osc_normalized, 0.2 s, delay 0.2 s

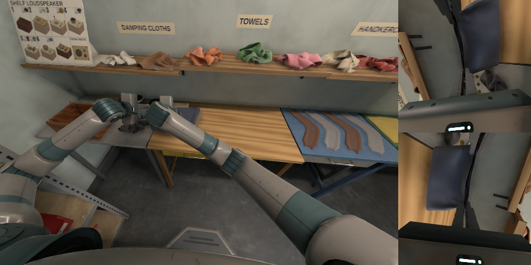R 684 199 992, 83 5 -56, 56 4 83, 6. L 684 350 993, 83 -6 -56, -56 4 -83, 6. Base. Camera 134 11 1433, 67 6 -74, 10 -100 0

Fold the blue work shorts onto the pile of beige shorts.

[0.092, 0.000, -0.022, 0.000, 0.000, 0.000, 0.88, 0.089, -0.002, -0.025, 0.000, 0.000, 0.000, 0.88, 0.000, 0.000, 0.000]
